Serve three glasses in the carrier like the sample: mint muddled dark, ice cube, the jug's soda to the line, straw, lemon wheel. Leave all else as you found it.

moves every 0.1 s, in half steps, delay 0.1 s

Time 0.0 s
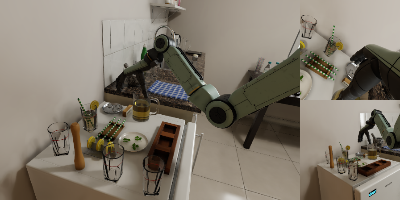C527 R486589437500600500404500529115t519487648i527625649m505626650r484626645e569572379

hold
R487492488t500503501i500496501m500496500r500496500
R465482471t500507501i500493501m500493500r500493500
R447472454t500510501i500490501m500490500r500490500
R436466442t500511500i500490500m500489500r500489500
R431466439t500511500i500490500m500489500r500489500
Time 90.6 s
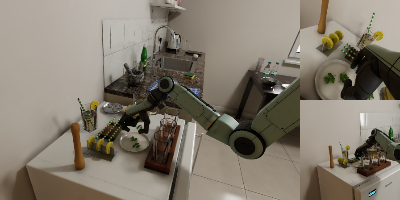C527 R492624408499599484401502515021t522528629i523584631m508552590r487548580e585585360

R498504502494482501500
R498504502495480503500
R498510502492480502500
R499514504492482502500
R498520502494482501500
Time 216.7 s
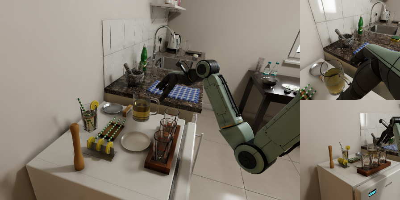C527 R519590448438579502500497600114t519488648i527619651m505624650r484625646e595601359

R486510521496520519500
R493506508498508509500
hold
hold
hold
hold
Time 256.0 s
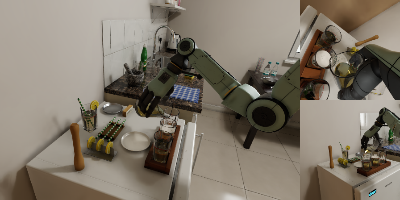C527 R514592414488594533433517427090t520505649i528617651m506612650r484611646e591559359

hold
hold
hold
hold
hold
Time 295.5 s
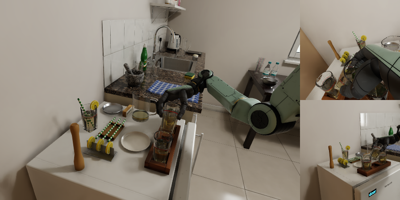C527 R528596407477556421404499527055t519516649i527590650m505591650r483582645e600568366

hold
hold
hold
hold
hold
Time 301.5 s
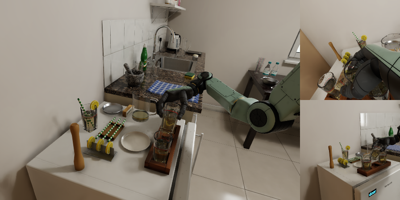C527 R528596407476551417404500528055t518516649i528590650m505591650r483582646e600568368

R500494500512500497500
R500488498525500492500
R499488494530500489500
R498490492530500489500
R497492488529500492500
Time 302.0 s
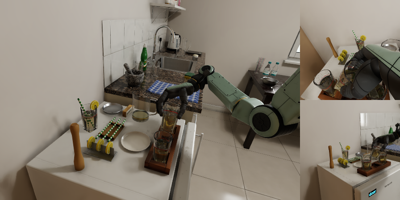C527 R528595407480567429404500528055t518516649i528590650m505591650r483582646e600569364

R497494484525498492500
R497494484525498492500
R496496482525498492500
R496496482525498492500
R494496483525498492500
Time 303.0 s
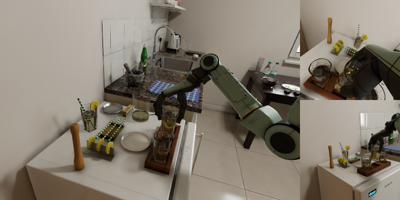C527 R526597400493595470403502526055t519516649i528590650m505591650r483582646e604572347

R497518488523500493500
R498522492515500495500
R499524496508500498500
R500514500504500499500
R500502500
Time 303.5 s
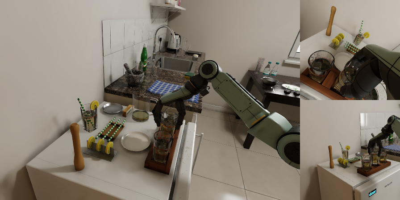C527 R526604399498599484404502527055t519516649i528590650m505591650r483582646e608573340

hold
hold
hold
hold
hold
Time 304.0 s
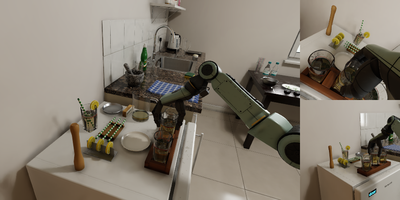C527 R526604399498599485404502527055t519516649i528590650m505591650r483582646e608573340

R502506498504500499500
R501516496506500499500
R501520496
R500520500502500500500
R500518500
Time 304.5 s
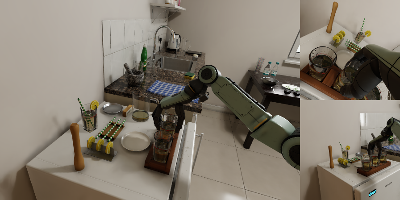C527 R526608399498599487404502527055t519516649i528590650m505591650r483582646e609573338

R500514500
R500510500
R500506500
R502502500
hold
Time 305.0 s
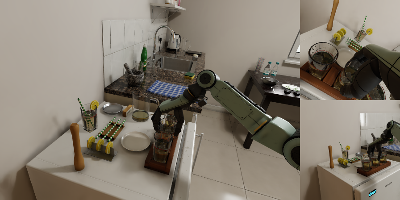C527 R526612399499599488404502527055t519516649i528590650m505591650r483582646e610573337

hold
hold
R500498498
R500500498t502519498i499491499m500495499r501502500
Rt501506500i499502500m500504500r501508501
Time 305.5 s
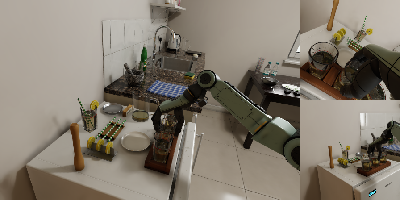C527 R526612399498599488404502527055t519516649i528590650m505591650r483582646e610573337

Rt501492500i500515500m500515500r500517501
Rt500486500i500519500m500516500r500523500
Rt500484499i500518499m500515499r500518499
Rt500491499i500508499m500507499r500512499
Rt500498500r500505499
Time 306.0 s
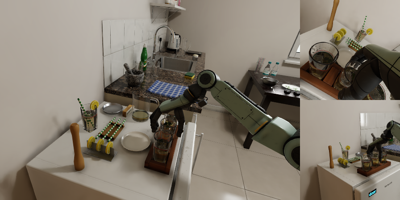C527 R526612399499599488404502527087t519503649i527610650m505609650r484607646e610573337

Ri500499500
hold
hold
hold
hold
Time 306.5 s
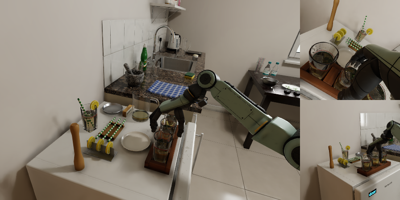C527 R526612399499599488404502527088t519502649i527610650m505610650r484610645e610573337

R500490502
R501472504
R501454506
R499446506
R499444506
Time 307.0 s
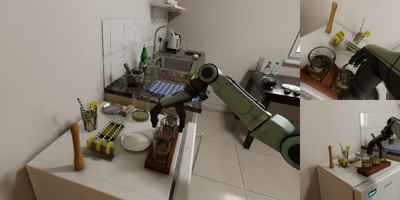C527 R526604399498599488404502527088t519502649i527610650m505610650r484610645e609573338

R502446508
R501460506
R500480502
R500496500
hold
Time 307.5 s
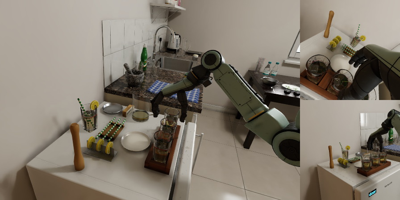C527 R527594401499599488404502527088t519502649i527610650m505610650r484610645e606573342

hold
hold
hold
R500500502
hold
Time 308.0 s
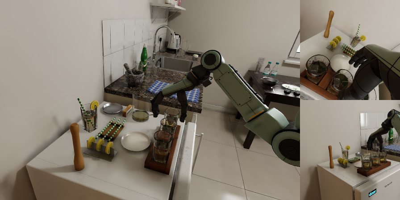C527 R526594401499599488404502527088t519502649i527610650m505610650r484610645e606573343

hold
hold
hold
hold
hold
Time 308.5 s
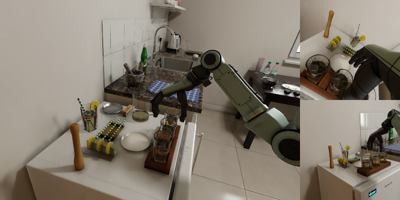C527 R527594401499599488404502527088t519502649i527610650m505610650r484610645e606573343

hold
Rt501498500i499503500m500489498r500497500
Rt500493500i496509500m501468487r500477494
Rt501488499i494513499m502447460r501449473
Rt500487499i494508500m502455451r503444445
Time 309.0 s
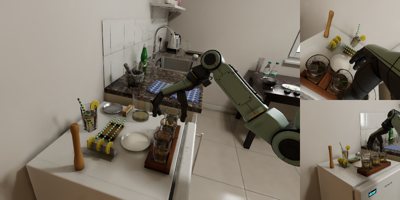C527 R526594401499599488404502527085t519498649i525616650m506588642r484596643e606573343

Ri496506499m502476456r503464442
Ri498503499
Rm501499490
hold
Rr500500499
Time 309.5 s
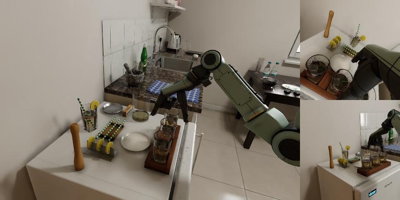C527 R527594401499599488404502527081t519487648i520623649m508553591r486548581e606573343

hold
hold
hold
hold
hold
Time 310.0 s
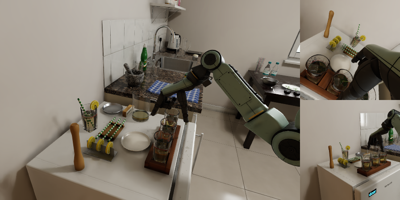C527 R527594401499599488404502527081t519487647i520623649m508552590r486549580e606573343

hold
hold
hold
hold
hold
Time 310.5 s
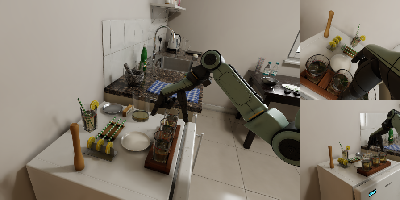C527 R527594401499599488404502527081t519487647i520623649m508552590r486549580e606573343

hold
hold
hold
hold
hold
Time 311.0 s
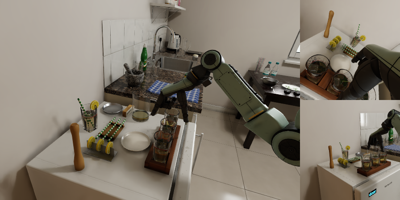C527 R527594401499599488404502527081t519487647i520623649m508552590r486549580e606573343

hold
hold
hold
hold
hold
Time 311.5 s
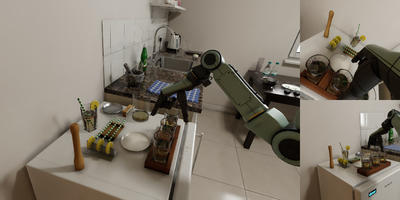C527 R527594401499599488404502527081t519487647i520623649m508552590r486549580e606573343

hold
hold
hold
hold
hold
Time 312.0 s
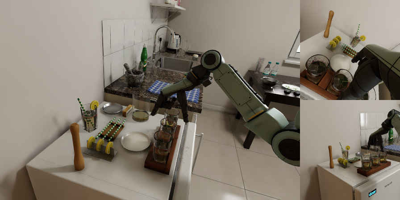C527 R527594401499599488404502527081t519487647i520623649m508552590r486549580e606573343

hold
hold
R482498502504500501500t500507501i500497501
R464498504509500502500t500510501i500494501
R458498505511502502500t500512501i500491501
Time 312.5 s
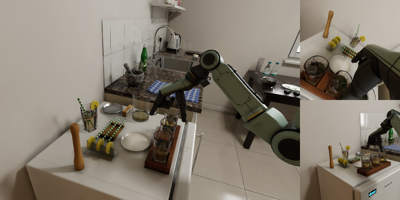C527 R524594401498599490404501527077t520491648i520621650m508552590r486549580e605573343

R458496505511502502500t500511500i500490500
R458496503511502502500t500511500i500490499
R460496503511502504500t500511500i500490500
R460496505511502504500t500511500i500490500
R460498505511502504500t500511500i500490500
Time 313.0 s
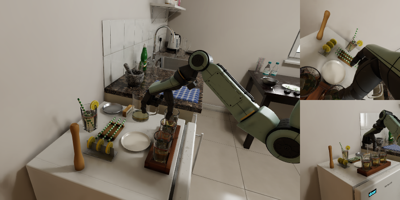C527 R512593403496600500404496528051t520508649i520605650m508552590r486549580e602572345

R460498505511502504500t500510500i500489500
R460500505511500502500t500510500i500489500
R460500505509500502500t500509500i500489500
R458502505509502504500t500509500i500489500
R460506505511502504500t500509500i501489500
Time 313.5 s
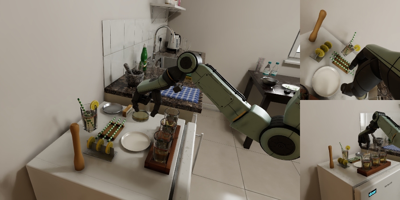C527 R501593405495599509405492529028t520523649i520588650m508552590r486549580e597572347

R460506505511502504500t500509500i501489500
R460508503511502502500t500510500
R462510502511502502500t500510500i500494500
R462512504511502504500t500504500i500495500
R462514504509500504500t500504500i500497500
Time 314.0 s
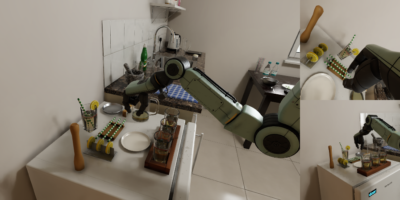C527 R490596406493598520405487530007t519537649i521575650m508552590r486549580e593571348

R462516504509500502500t500505498i501494498m500500499r500500499
R462518504511502502500t500501500i500499500m499500500r500500499
R464518504511502504500t500501500r500499500
R464518504509500504500t500499501r500500501
R466520503509500502500i500501500
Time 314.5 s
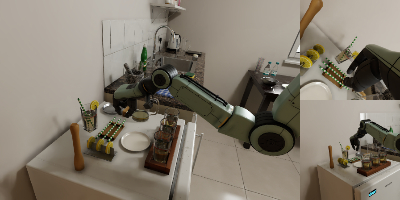C527 R479600408491595528406483529003t519540649i521572650m507552590r486548580e588570348

R466522503509502502500
R466522503509502502500m501500500
R466522503509500502500
R466524503509500502500
R466524503509502504500
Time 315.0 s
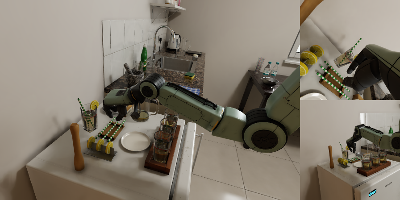C527 R469607410490593536406479529003t520540649i521572650m508552590r486548580e583569349

R468524503509502504500
R468526503509500502500
R468524503509500502500
R468526503509502502500
R470526504507502503500
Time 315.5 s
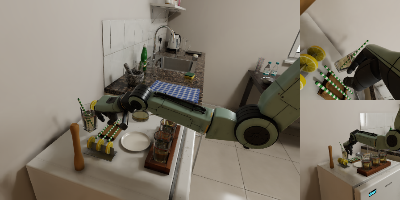C527 R460614411489589544407475528003t520540649i521572650m508552590r486548580e577566350

R472522504507500503500
R484514500
hold
R502500500
hold
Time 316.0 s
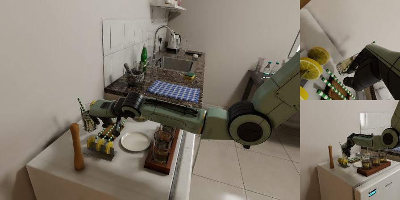C527 R455617411488587547408473528003t520540649i521572650m508552590r486548580e572564351

hold
hold
hold
hold
hold
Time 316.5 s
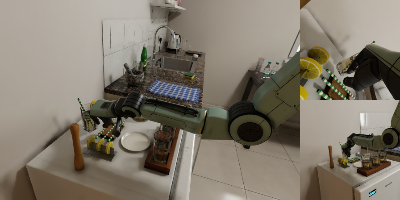C527 R455618411488587547408473527003t520540649i521572650m508552590r486548580e572565351

hold
hold
hold
hold
hold
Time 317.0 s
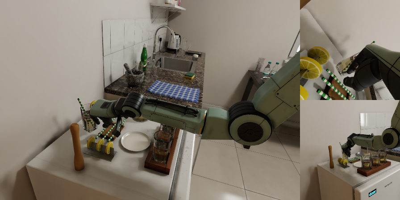C527 R455618411488587547408473527003t520540649i521572650m508552590r486548580e572565351

hold
hold
hold
hold
hold
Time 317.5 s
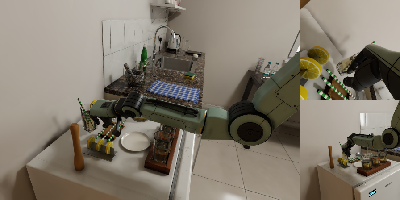C527 R455618411488587547408473528003t520540649i521572650m508552590r486548580e572565351

hold
hold
hold
hold
R501516506
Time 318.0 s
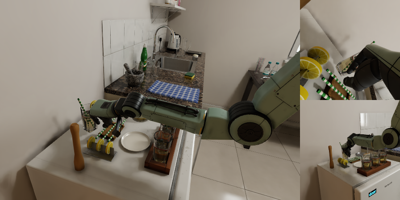C527 R455618411488587547408473527003t520540649i521572650m508552590r486548580e572565351

R505532511500502500500
R505536511
R501532506
R500528502
R500524500
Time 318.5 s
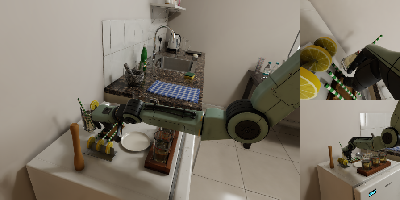C527 R456626414489587547408473528003t520540649i521572650m508552590r486548580e571564352

hold
R502506500
Rt501498500
hold
Rt502497500
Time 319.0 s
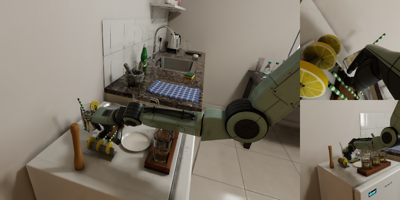C527 R456627414488587547408473528002t519542648i521572650m508552590r486548580e570563352

hold
Rt502496501
hold
Ri500499500
Rt501498501i500496500
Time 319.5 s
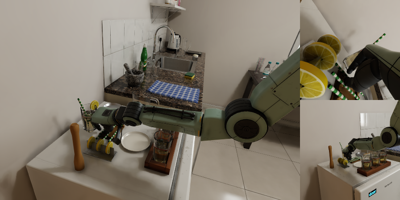C527 R456627414488587547408473528002t519541648i521572650m508552590r486548580e570563352

hold
Ri501495500
Ri501495500
Ri501495500
Ri501495500
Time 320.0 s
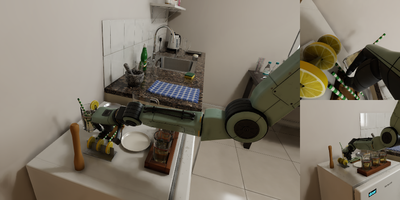C527 R456627414488587547408473528000t519541648i522566650m508552590r486548580e570563352

Rt501503499i500498499m500500499r500500499
Rt501507498i500495497m500500496r500500496
hold
Rt502507499i501493498m500500496r500500496
Rt502506499m500500496r500500497
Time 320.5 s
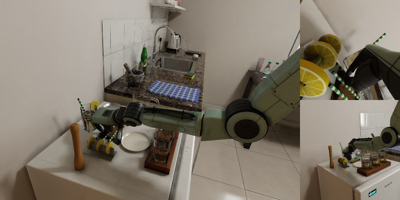C527 R456628414489587547408473528000t518543648i522565649m508552586r486548577e570564352

Rt502505499m500500496r500500497
Rm500500496r500500497
Ri501493497m500500496r500501497
hold
Rm500500496r500501497
